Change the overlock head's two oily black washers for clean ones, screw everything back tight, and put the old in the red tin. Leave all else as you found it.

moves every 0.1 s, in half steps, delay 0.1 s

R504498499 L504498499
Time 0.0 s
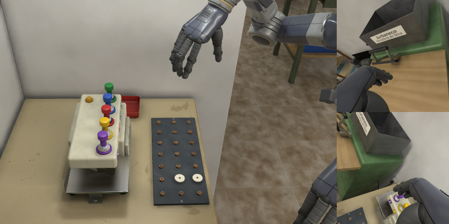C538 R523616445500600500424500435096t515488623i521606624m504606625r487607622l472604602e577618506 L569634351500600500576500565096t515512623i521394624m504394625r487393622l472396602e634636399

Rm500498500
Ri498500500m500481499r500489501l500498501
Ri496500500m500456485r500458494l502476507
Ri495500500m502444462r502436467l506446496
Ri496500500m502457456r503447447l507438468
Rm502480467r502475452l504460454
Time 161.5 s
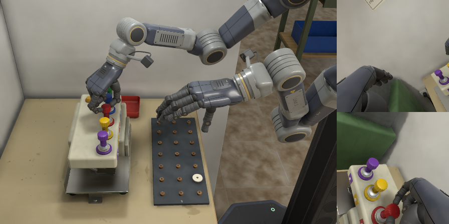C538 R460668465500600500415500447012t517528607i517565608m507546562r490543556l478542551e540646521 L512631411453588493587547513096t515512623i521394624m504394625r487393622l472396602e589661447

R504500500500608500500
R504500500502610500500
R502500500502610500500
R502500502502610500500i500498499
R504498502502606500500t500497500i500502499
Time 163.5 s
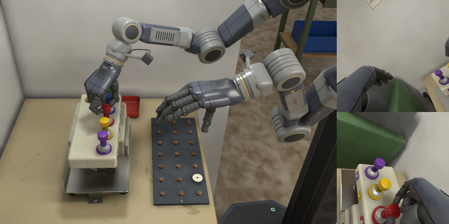C538 R460668465500600501443500418012t518527606i517566608m507543574r490540566l479539559e536642522 L512631411453588493587547513096t515512623i521394624m504394625r487393622l472396602e589661447

R502498500498516500500t500503498i501496497m500500497r500500497l500500498
R502500500500552500500t500505498i501495497l501500497
R504498502500584500500t500506499i501494498m500500497r500500497
R504498500500602500500m500500497r500500497l501501497
R504500500500608500500m500500497r500500497
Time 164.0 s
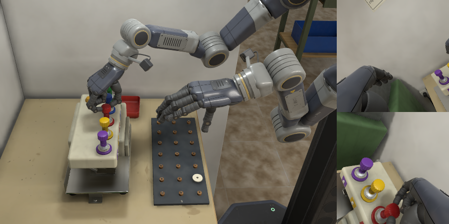C538 R460668465500600500412500452011t517528606i518565607m507544571r490540563l480539557e540646520 L512631411453588493587547513096t515512623i521394624m504394625r487393622l472396602e589661447

R504500500500610500500t501505498m500500497r500500497l500500498e494486450
R504500500502610500500m500500497r500500497l500500498
R504500498502610500500
R504500498500610500500t501504498i501494498m500500497l500500498
R504500498502586500500t500502499i500497499m500500499l501500500
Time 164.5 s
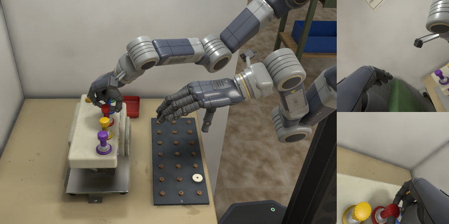C538 R460668465500600500414501551011t517528606i518565607m507544566r491540559l479540553e539642505 L512631411453588493587547513096t515512623i521394624m504394625r487393622l472396602e589661447

R504498498502550500500t500499500i500501500m500500502r500500501l500500501
R502498500500516500500t500498500i500502500m500500502
R502500500500488500500t500496500i500503500
R502500502500452500500t500496501i500503500
R502498504500416500500t500498500e517556569
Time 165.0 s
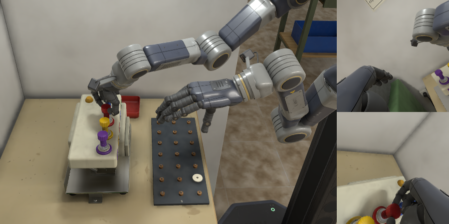C538 R460668465500600500423500563016t516525607i517568608m507544567r491540560l479539554e538637499 L512631411453588493587547513096t515512623i521394624m504394625r487393622l472396602e589661447

R502498504500396500500t500499500m500500502r500500502l500500502
R500500502500390500500m500500504r500500503l500500504
R500500500500390500500m500500505r500500504
R500498500500392500500t501502500i500498500m500500505r499500505l500500504
R500498500498394500500t501505500i500495500
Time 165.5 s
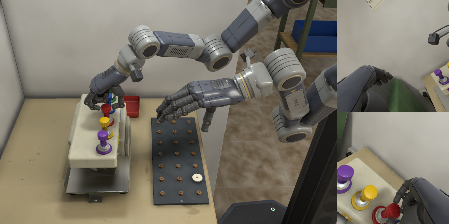C538 R460668465500600501406501467017t516524607i517569608m507543572r490540564l479539558e541647517 L512631411453588493587547513096t515512623i521394624m504394625r487393622l472396602e590661447

R500498500498396500500
R500498500498416500500
R500496500498448500500t500499499i500499499
R502498500498482500500t499501498i500497498m500500499r500500498l501500499
R502498500498510498500t499504498i501495498m500500497r500500497l501500497
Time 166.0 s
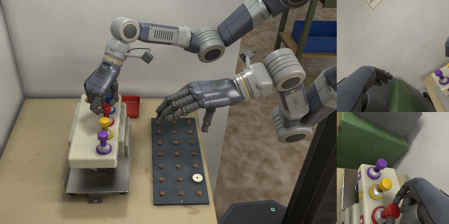C538 R459668465499600500443500418013t518526607i517565608m507543574r490540566l478539560e537642522 L512631411453588493587547513096t515512623i521394624m504394625r487393622l472396602e590661447

R502498500500544498500t500505498i501495498
R502498502502580500500t501506498i501494498m500500497r500500497
R504500500500600500500t501506498m500500497r500500497l501500498e519522481
R504500500500606500500m500500497l501500498
R504500500500608500500m500500497r500500497l500500498
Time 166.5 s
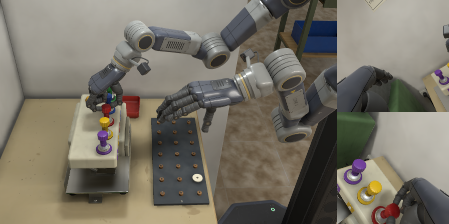C538 R460668465501600500403500477011t517528606i518565608m507544569r490540561l479539556e541647517 L512631411453588493587547513096t515512623i521394624m504394625r487393622l472396602e589661447

R504500500502610500500m500500497l500500498
R504500498502610500500m500500497r500501497l500500498
R504500498502610500500
R504498500502590500500t501503499i501497499r500500499
R504498500502558500500t501500500i500499500m500500502r500499501l500500501
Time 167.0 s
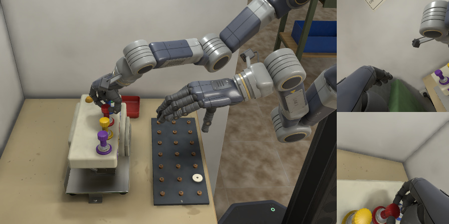C538 R460668465500600500427500569011t517528607i518565608m507544565r490540558l479540553e537636498 L512631411453588493587547513096t515512623i521394624m504394625r487393622l472396602e589661447

Rt500498500i500501500m500500502
R502498500500492500500t500496501i499503500
R502500502500458500500t500495501i500504500
R502500502500420498500t500497500e515554567
R502500504500398498500t500499499i500502500m500500502r500500502l500500502
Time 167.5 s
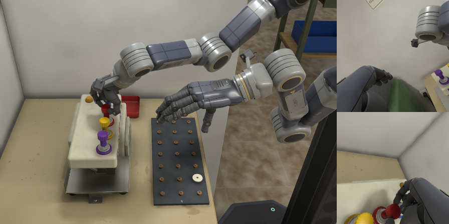C538 R460668465500600500419500559017t517524607i517568608m507544567r490539559l478540554e537636499 L512631411453588493587547513096t515512623i521394624m504394625r487393622l472396602e589661447

R502498502500392500500m500500505l501500503
R500498500498392500500m500500505l501500504
R500498500498392500500m500500505r500500502l501500503
R500498500498392500500t500505500i500495500r500501505l500500503
R500498500500394500500
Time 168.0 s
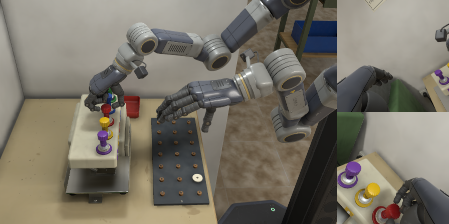C538 R460668465500600501408501461018t517523606i517570608m507543573r490539562l479539558e541647517 L512631411453588493587547513096t515512623i521394624m504394625r487393622l472396602e589661447

R498498500498412500500
R500498500498442500500t500501500
R502498500498470500500t500500499i501498499r500500499
R502498500498488500500t500502499i501496498m500500498r500500497l500500498
Rt500505498i501494497m500500497l501500497
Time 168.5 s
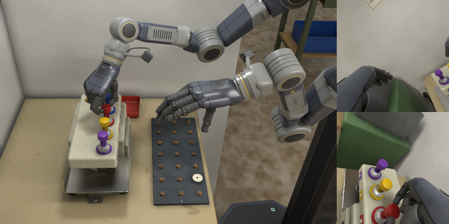C538 R459668465499600500446500416012t517527606i518565608m507543573r490540565l478539559e536642522 L512631411453588493587547513096t515512623i521394624m504394625r487393622l472396602e589661447

R502498500m500500497r500500497
Rt500506498i501493498m500500497r500500497l501501497
R502498500500506500500m500500497r500500497
R502498500500516500500m500500497r500500497l500500498
R502498500500540500500m500500497r500500497l500500498
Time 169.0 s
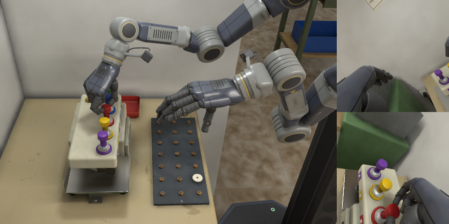C538 R459668465499600500443500418011t517528607i518564608m507543569r490540561l479540555e537642522 L512631411453588493587547513096t515512623i521394624m504394625r487393622l472396602e589661447

R504500502502572498500t500504498i501494498m500500497l500500498e520522495
R504500502502596498500t500503498i501495498m500500497r500501497l500501498
R504500500500606500500i500496498m500501498l500501498
R504500500500608500500t500502499r499502499l500501499
R504500500500608500500t500501499i500497499m500501501r499501501l500500501
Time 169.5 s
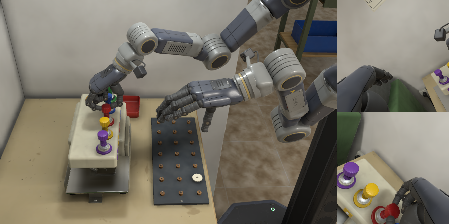C538 R460668465500600500401500483011t517528607i517565608m507544565r490541557l478541552e541647518 L512631411453588493587547513096t515512623i521394624m504394625r487393622l472396602e589661447

R504500500502610500500t500502499i501496499m500500502
R504500500502610500500i501495498
R504498500502596500500t500501499i500497499m500499500
R504498500502564500500t501500500i500499500m500500499r500500499l500500499
R504498500500530498500t500499500i500501500
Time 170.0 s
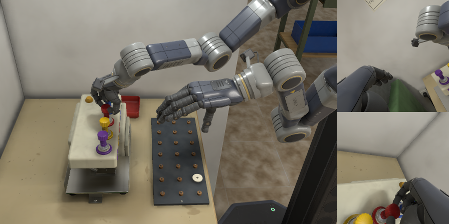C538 R460668465500600500429500571011t517528607i517565608m507544566r490542559l478541553e537636499 L512631411453588493587547513096t515512623i521394624m504394625r487393622l472396602e589661447

R504498500500500498500t500497500i500503500
R502500500500466500500t500496500i500504500e502522530
R502500502500428500500t500496500
R502500504500402498500t500498500i499503499m500500501r500500501l501500501
R502500504500392500500m500499505r500500502l500500503
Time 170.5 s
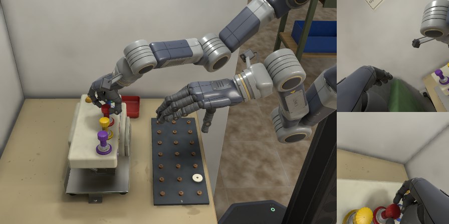C538 R460668465501600500407501536018t517523607i517569608m507544566r490541558l478541553e539642507 L512631411453588493587547513096t515512623i521394624m504394625r487393622l472396602e589661447

R500498502500392500500m500500506r500499506l501498505
R500498500500392500500m500500506
R500498500498392500500t500505500i500495500m499500505r500499506l501499504
R500500500498394500500
R498498500498406500500i501495500l500500502
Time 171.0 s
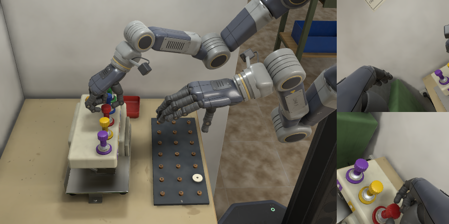C538 R460668465500600501421501438014t517526607i517567608m506543574r490540565l479539559e540646521 L512631411453588493587547513096t515512623i521394624m504394625r487393622l472396602e589661447

R500496500498436500500t500501500
R502498500498468500500t500500499i500498499m500500499
R502498500500498500500t500502498i500497498m500500497r500500497l501500498
R502498500500530498500t500504498i501495498
R504500500500566498500m501500497l501501497e518520497
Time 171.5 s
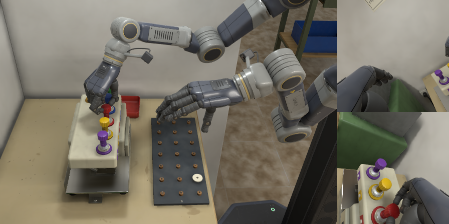C538 R459668465500600500439500421012t517527606i518565607m506543572r490540565l479539559e537642522 L512631411453588493587547513096t515512623i521394624m504394625r487393622l472396602e589661447

R504500500500592500500t501506498i501494498m501500497r500500497l501500497
R504500500500604500500m500500497
R504500500500610500500m500500497r500500497l500500498
R504500500502610500500m500500497r500500497l500500498
R504500500502610500500i501493498m500500497l500500498
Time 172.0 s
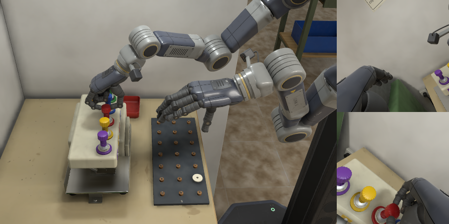C538 R460668465500600499400500500011t517528606i518565607m506543568r490540561l479540555e541647516 L512631411453588493587547513096t515512623i521394624m504394625r487393622l472396602e589661447

R504500498502610500500m500500497r500501497l500501498
R504500498502602500500t501504499i501495499r500500499
R504500498502572500500t500501499i500499499m500500501r500500501l500500501
R504500500500536500500t500499500i500501500m500500502
R504500500500504500500t500497500i500502500
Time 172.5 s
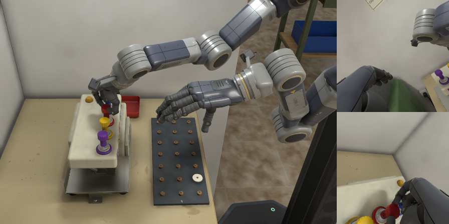C538 R460668465500600500435500576011t517528606i517566607m506543566r490540559l478540554e537633496 L512631411453588493587547513096t515512623i521394624m504394625r487393622l472396602e589661447

R502498502500476498500t500495501i500504500
R502500502500436498500t500497500e510544553
R502500504500404500500m500500501
R502500504500394500500m500500504r500500502l500500502
R500498502500392500500m500500505r500501503l501499503
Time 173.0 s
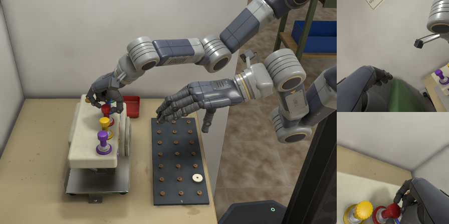C538 R460668465501600500405501530017t517524607i517569607m506543567r490540560l478540554e539642506 L512631411453588493587547513096t515512623i521394624m504394625r487393622l472396602e589661447

R500498500500390500500m500500505r500500504
R500498500498392500500t501505500i500495500m500500504r500500505l501500504
R500498500498394500500l500500503
R498498500498402500500
R500498500498430500500t500499500i500499500
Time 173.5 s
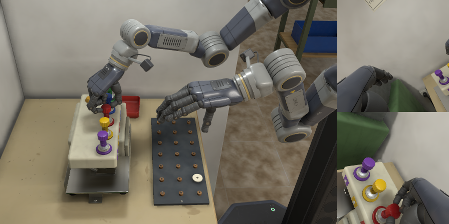C538 R460668465500600501431500428012t518527607i517566608m506543574r490540566l479539560e538644521 L512631411453588493587547513096t515512623i521394624m504394625r487393622l472396602e589661447

R500498500498462500500t499501499i500498499r500500499l500500499e481478509
R500498500500494500500t499503498i501496498m500500497r500500497l501500497
R502498502500522500500t500505498i501495498
R504500500500558498500t499503499i500498499m500500497r500500497
R504500500500590498500t500502499i500497499m500500497r500500497l500500497
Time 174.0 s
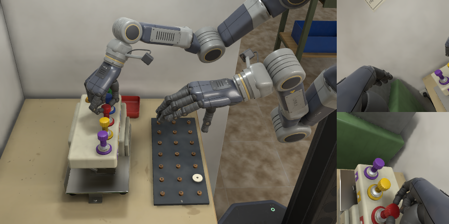C538 R459668465500600500433500426011t518527606i518565607m506543571r490540564l479539557e537643523 L512631411453588493587547513096t515512623i521394624m504394625r487393622l472396602e589661447

R504498500500604500500t500503499m500500497
R504500500500608500500i501496499m500500497r500500497
R504500500502608500500t501503499i501495499m500500497l500501498
R504500500502610500500t501504498i501494498m500500497r500501497
R504498500502610500500t501505498m500500497l501501498
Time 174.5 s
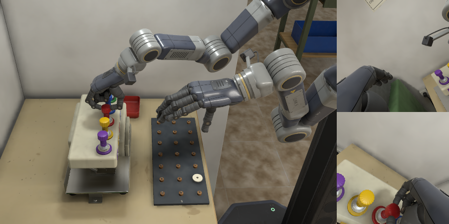C538 R460668465501600500401501516011t517528606i518565607m506543567r491540560l479540554e541646513 L512631411453588493587547513096t515512623i521394624m504394625r487393622l472396602e589661447

R504498500502606500500t501504498l500500499
R504498498502578500500t500502499i500498499m500500501r500500501
R504498500502544500500t500499500i500501500l500500501
R504498500500510500500t500497500i500502500r500499501l500500501
R502498502500482500500t500496500i500503500
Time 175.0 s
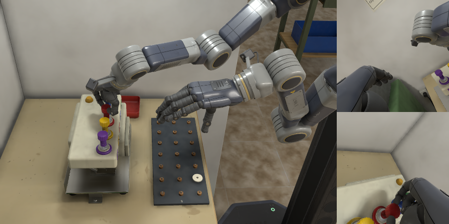C538 R460668465500600500435500576011t517528606i517566608m506543566r491540559l479540553e536633496 L512631411453588493587547513096t515512623i521394624m504394625r487393622l472396602e589661447

R502500502500444500500t500496500i500503500e507540548
R502500502500410498500
R502500502500394498500i500502500m500500503r500500502l500500502
R500498502500390500500m500500505r500500504l500500503
R500498502500390502500m500500506r500500503l500500503
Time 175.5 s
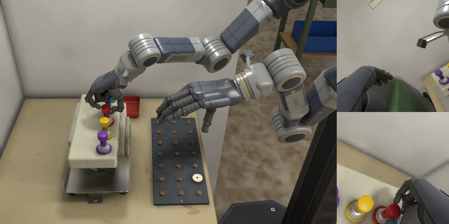C538 R460669465501600500401501514018t517523606i517569608m506543568r491540560l478540554e540644509 L512631411453588493587547513096t515512623i521394624m504394625r487393622l472396602e589661447

R500498500498392500500t500503500i500497500m500500506r499501505l501499505
R500498500498394500500t500505500i500495500
R500498500498398500500i500495500
R500498500498424500500r500500501
R500498500498454500500t500498500i500499500
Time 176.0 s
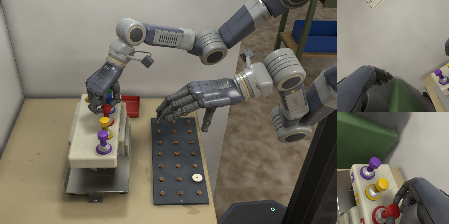C538 R460668465500600501434500425012t517527607i517566608m506543575r490540566l479539560e539644521 L512631411453588493587547513096t515512623i521394624m504394625r487393622l472396602e589661447

R502498500500478500500t500500499i501497499m500501499r500500499l500500499
Rt500503498i501495498m500500497r500500497l500500497
Ri501496498l501500497
Rt500504499i500495498m500500497r500500497
Rt500504499m500500497r500500497l501501497
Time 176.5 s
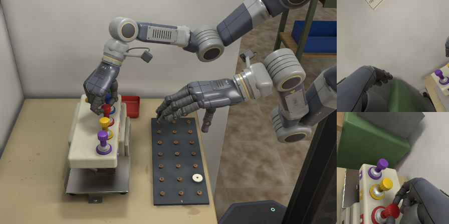C538 R459668465500600500445500416011t518527606i518565608m506543572r490540564l479539557e536642522 L512631411453588493587547513096t515512623i521394624m504394625r487393622l472396602e589661447

R502498500500508500500m500500497
R502498500500522500500i501494498m500500497r500500497
R504500500500554500500t500504498m500500497r500500497l500500498e516518501
R504500500500584500500m500500497l500500498
R504500500500600500500t500505498m500500497r500501497l500500498
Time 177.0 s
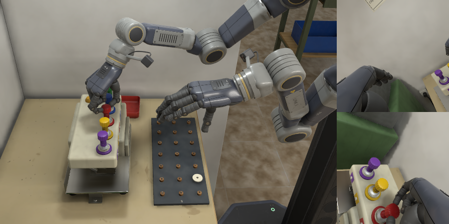C538 R460668465500600500423500436011t517528607i517565608m507543567r490540560l479540554e538644522 L512631411453588493587547513096t515512623i521394624m504394625r487393622l472396602e589661447

R504500500500608500500i501493497m500500497l500501498
R504500500500610500500
R504500500500610500500t501504498i501494497m500501498r500501499
R504500500502610500500
R504500498502608500500i501495498m500501499l500501499
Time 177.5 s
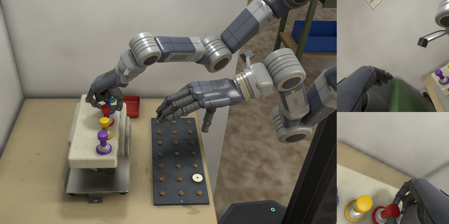C538 R460668465500600499406500533011t517528607i517565608m507544564r490541557l479541552e540644510 L512631411453588493587547513096t515512623i521394624m504394625r487393622l472396602e589661447

R504500498502584500500t500502499i500497499
R504498500502550500500t500499500i500500501m500499501l500500501
R504498500500516500500t500498500i500502500r500499500l500499501
R502498500500488498500t500496501i500503500
R502500502500450498500t500496500i500504499
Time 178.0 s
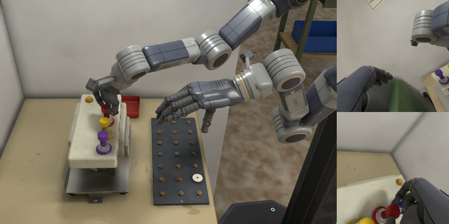C538 R460668465500600500431500573014t516526607i517567608m507543564r491541557l478541552e537634496 L512631411453588493587547513096t515512623i521394624m504394625r487393622l472396602e589661447

R502500504500414500500e515558573
R502500504500396500500m500500503r500499502l501500502
R500500502500392500500m500500506r499501505l501499504
R500498500500392500500m500500506r500501505l500499503
R500498500498392500500t501502500i500498500m500500508r500500507l500499506
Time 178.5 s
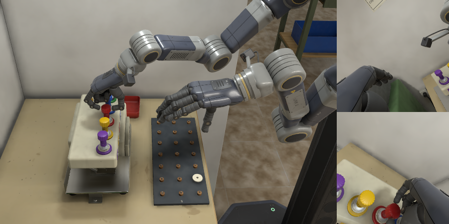C538 R460669465501600501401501487018t516523607i517570608m507543569r490541561l479540555e541646515 L512631411453588493587547513096t515512623i521394624m504394625r487393622l472396602e589661447

R500498500498392500500t501505500i500495500
R500498500498394500500
R500498500498418500500i500496500
R500496500498450500500t500501500
R502498500498482500500t499500499i500498499m500500499
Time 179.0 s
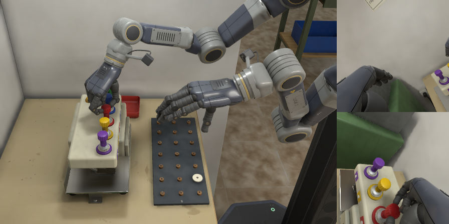C538 R460668465500600501442500418012t518527607i517565608m507543575r490540566l478539560e537642522 L512631411453588493587547513096t515512623i521394624m504394625r487393622l472396602e589661447

R502498500498510500500t500502498i501496498m500500497r500500498l501500498
R502500500500544498500t500504497i501494497r500500497
R502498502502578498500i501495498m500500497l501500497
R504498500500598500500t500506498i501493498m500500497r500500497l501500497
R504498500500606502500m500500497r500500497
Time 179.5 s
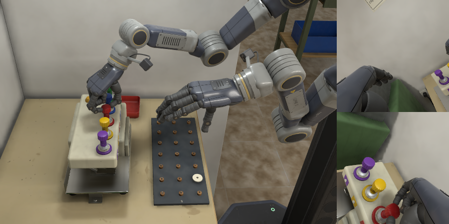C538 R460669465500600500410500457011t517528606i518565608m507543571r491540563l479539557e541647519 L512631411453588493587547513096t515512623i521394624m504394625r487393622l472396602e589661447

R504498500500610500500m500500497l500500498e495490454
R504500500500610500500m500500497r500500497l500500498
R504500500502610500500
R504500500502610500500t501505498m500500497r499500497l500501498
R504498500502590500500t501502499i501497499m500500499r500500499l500500499
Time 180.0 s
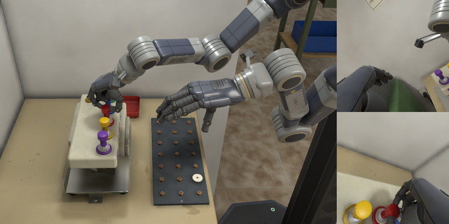C538 R460668465500600500418500557011t517528607i518565608m507543566r491540559l479540554e538639502 L512631411453588493587547513096t515512623i521394624m504394625r487393622l472396602e589661447

R504498500502558500500t501500500i500499500m500500501r500500501l500500501
R504498500500522498500t500498500i500502500m500500502
R504498500500492498500t500496501i500503500
R502500502500458500500t499495500i499504499r500500501
R500500502500422500500t499497500
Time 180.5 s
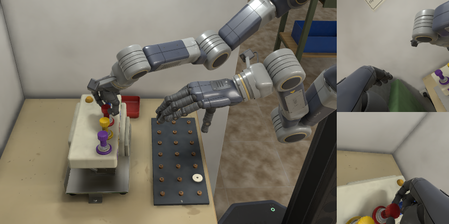C538 R460668465500600500429500570015t517525607i518567608m507543567r491540560l479540554e536634497 L512631411453588493587547513096t515512623i521394624m504394625r487393622l472396602e589661447

R502500502500398498500t500499499i500503499m500500502r500500502l500500501e520556579
R502500502500392500500i500501500m500500504l500500502
R500500502498392500500m500500505r500500502l500500503
R500498500498392500500m500500504r500500502
R500498500498392500500t501505500i500495500m500500503r499501504l500500503
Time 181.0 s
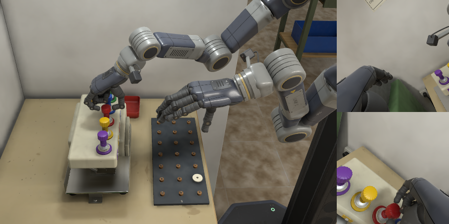C538 R460669465500600501404500471018t516523606i517570608m507543572r491540563l479539557e541647518 L512631411453588493587547513096t515512623i521394624m504394625r487393622l472396602e589661447

R500498500500394500500
R500496500498410500500i501495500
R500496500498442500500r500500501
R500498500498476500500t499499499i500498499
R502498500498504500500t499502498i500497498m500500498r500500498l501500498
